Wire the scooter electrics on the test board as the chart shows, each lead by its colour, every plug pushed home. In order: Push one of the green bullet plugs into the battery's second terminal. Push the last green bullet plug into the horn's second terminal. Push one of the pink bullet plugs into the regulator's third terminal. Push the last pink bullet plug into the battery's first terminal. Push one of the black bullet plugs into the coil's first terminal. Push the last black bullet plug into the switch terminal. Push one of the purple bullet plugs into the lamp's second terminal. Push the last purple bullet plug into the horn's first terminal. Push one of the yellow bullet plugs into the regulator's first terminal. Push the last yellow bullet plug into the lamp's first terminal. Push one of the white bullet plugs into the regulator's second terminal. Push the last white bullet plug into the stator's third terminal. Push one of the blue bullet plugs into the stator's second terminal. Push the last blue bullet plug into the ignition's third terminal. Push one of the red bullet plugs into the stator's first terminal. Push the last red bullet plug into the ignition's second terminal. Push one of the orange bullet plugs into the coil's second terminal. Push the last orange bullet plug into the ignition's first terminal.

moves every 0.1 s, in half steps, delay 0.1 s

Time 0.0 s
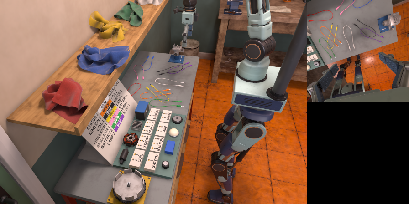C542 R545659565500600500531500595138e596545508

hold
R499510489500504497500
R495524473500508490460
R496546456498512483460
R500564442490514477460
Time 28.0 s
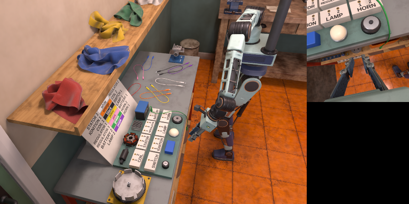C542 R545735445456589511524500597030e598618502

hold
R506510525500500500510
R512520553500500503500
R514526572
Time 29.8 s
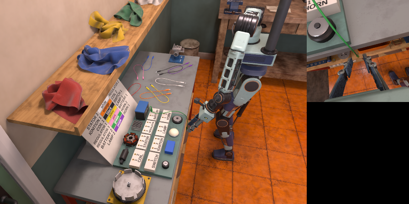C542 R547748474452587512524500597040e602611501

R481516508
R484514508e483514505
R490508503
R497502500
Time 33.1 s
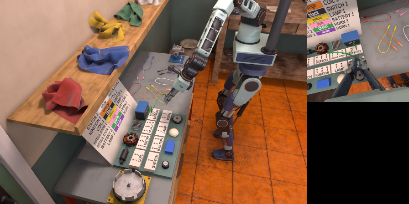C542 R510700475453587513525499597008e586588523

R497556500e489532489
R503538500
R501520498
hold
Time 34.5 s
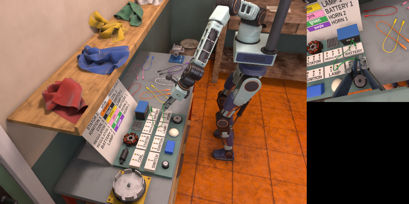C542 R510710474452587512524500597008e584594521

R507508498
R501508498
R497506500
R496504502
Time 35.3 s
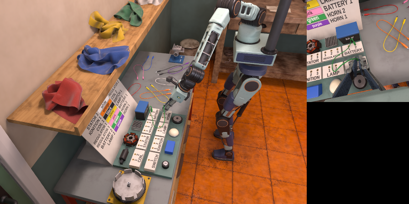C542 R510712474452587513524499597008e584595520

R496506502
R496504502
R500500500
hold
hold
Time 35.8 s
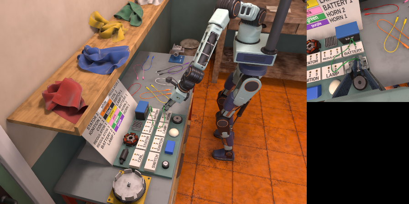C542 R509713474452587513524499597008e584596520

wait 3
R500502500
R502506501
R503508500
R503508500
R500508500500500500500
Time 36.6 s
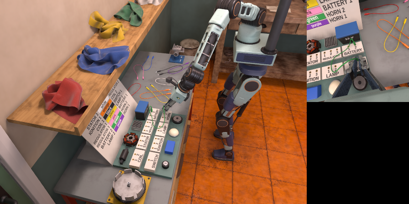C542 R509713474451586513524500597008e584596519

hold
hold
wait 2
R503510500
R503516500
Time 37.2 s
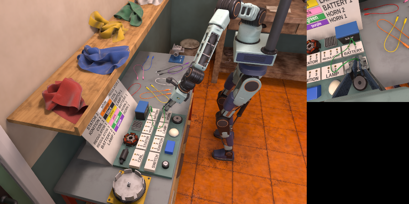C542 R509714475451586512524500597008e584597519

R503520500
R503520500
R503524500
R503528500
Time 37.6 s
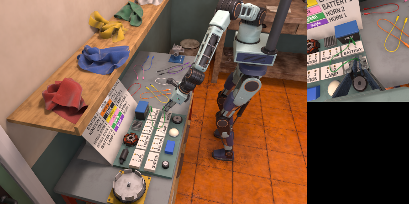C542 R509715474450586513524500597008e584598518

R503530500
R504528501
hold
hold
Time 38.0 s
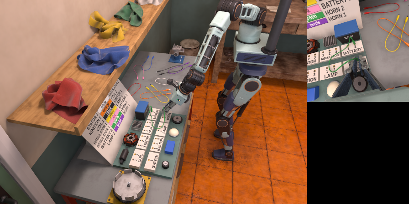C542 R509716474450586512524500597008e584598518

R503516500
R503506500501500496514
R503502500
hold
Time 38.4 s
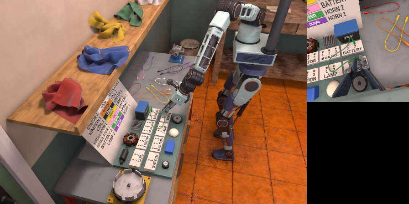C542 R510717474451586513524499597018e584598518

hold
R500500500
hold
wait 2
R506476499
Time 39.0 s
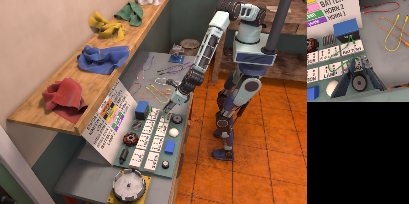C542 R510716474451586513524499597022e584598518

R510450497
R515424497498500499500
R520412503498502496500
R524406524496510492500
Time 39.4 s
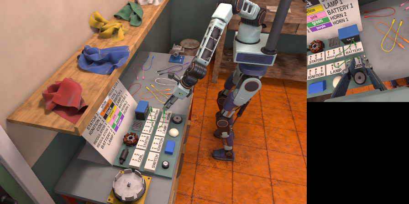C542 R513702474452587512525500597022e587587522

R526416548492520484509
R521462577484528475500
R512514598479534468515
R507544602476536466500e441492591
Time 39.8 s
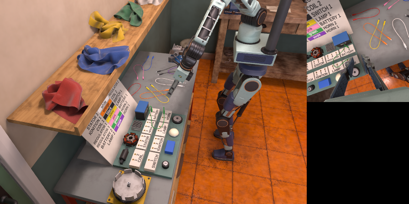C542 R517693489469595510543505590037e584575537

R509552596474536465500e436504597
R512550588472534465500e441510604
R514546582468534467500e445516612
R514540577466532468500e449524620
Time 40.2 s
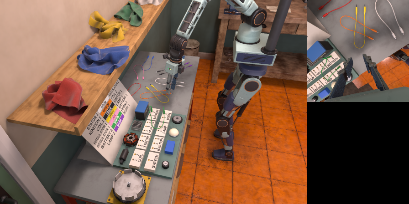C542 R519703509494600494566509575040e572576559

R513536574466530468500e453532628
R513532571463530469500
R510530571461530472500
R503526574461530475500
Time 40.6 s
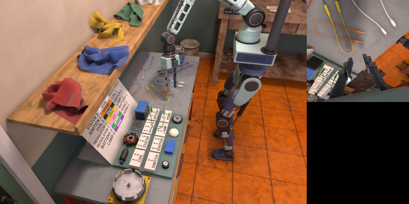C542 R522710524511594468583509555040e564584587

R498520574460532476500
R487514579459534478500
R475510584461534482500
R458506589464536484500
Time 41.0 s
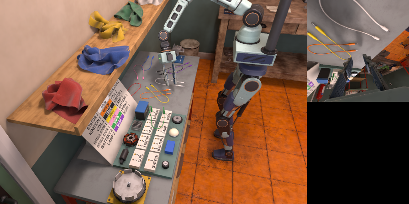C542 R519713541513578439595508531040e565599617

R442502594467538487500e533584604
R426496594472538491500
R417494593479538494500
R411494585485536496500
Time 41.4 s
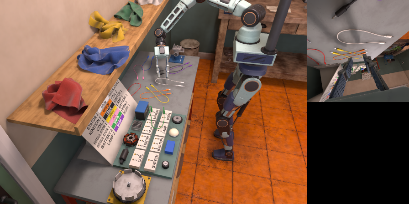C542 R503712562499563422600504502040e571614635

R405496583488534496500
R400504579491532498500
R400516569496530499500
R417530547498524499500
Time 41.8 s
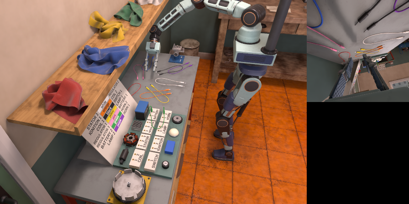C542 R482713579482558420598500478040e569625635

R439542526498518499500
R465542508500510500500
R484534498
R494518495502502501500
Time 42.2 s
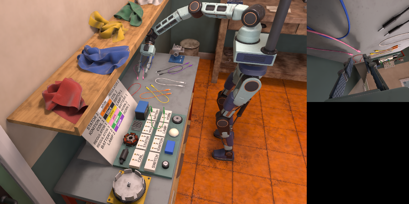C542 R474721582476557421596499471040e566637629

hold
hold
hold
hold
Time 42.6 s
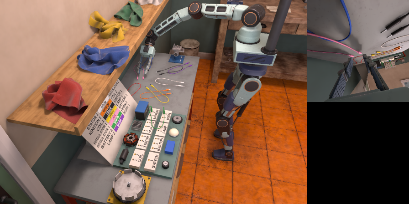C542 R473722582476557422595500470040e566637629

R501502498500502500482
R502506497
R502508494500504500500
R503508492500504500500
R504506495500504500500
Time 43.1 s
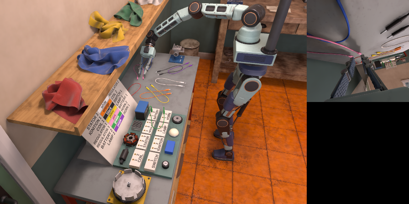C542 R474723581474557422595499468022e566636631

R504508495500504500500
R504508495
R502508494
R499508494
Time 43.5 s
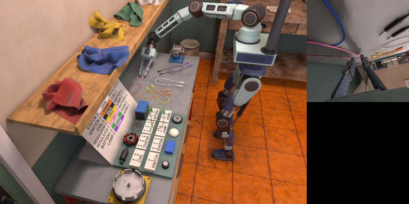C542 R475725580472557423594500466022e567636632

R499510494
R499510494
R499508494
R499508494
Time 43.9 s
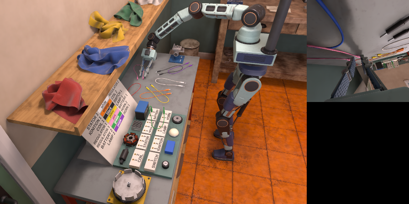C542 R474727578472557423594500466022e566637631

R499508494
R500500500
hold
hold
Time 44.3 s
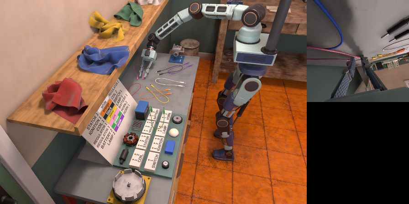C542 R474727578472557423594500466022e566637631

hold
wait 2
R502502501500502500492
R502504501500502500478
hold
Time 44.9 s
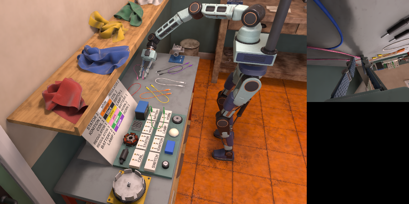C542 R474727578471557423594500465016e567637631

hold
hold
hold
hold
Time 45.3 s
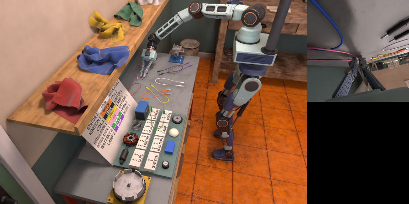C542 R474727578471557423594500465008e567637631

R505484497503500500500
R514466495506502499500
R522452492510508500500
R532450485514510501500
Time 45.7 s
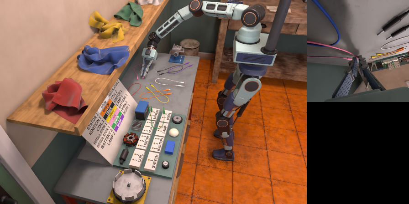C542 R476723578470559425593501464008e569627635

R547444473520512500500
R560440466527514498500
R572432460534514499500
R580426453538512500500
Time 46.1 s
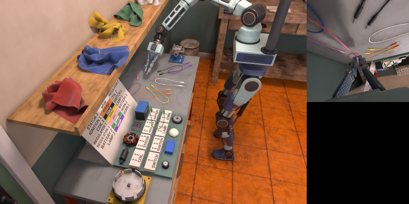C542 R487710572462571440588509454008e576597634

R581422455540508498500
R579418458541502496500
R572408463541496496500
R563400468539490495500
